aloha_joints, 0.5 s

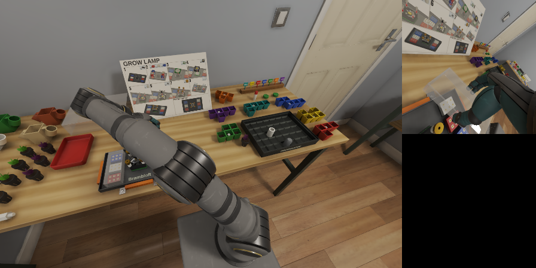R joints -62 30 -27 67 -22 95 105, 442 235 133, 0 1 -100, 38 -92 -1, 53, tips 13 7 104, 18 72 105, 3 73 105. Torso joints 398. Base. Camera 16 139 549, 65 -18 -74, -26 -96 0
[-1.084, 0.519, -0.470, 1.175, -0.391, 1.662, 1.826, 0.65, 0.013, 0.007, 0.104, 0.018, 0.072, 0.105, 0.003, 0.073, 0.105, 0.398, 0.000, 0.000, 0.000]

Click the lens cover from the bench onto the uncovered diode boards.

[-1.125, 0.472, -0.510, 1.340, -0.304, 1.755, 2.155, 0.47, 0.014, 0.027, 0.102, 0.017, 0.059, 0.104, 0.003, 0.066, 0.104, 0.398, 0.000, 0.000, 0.000]
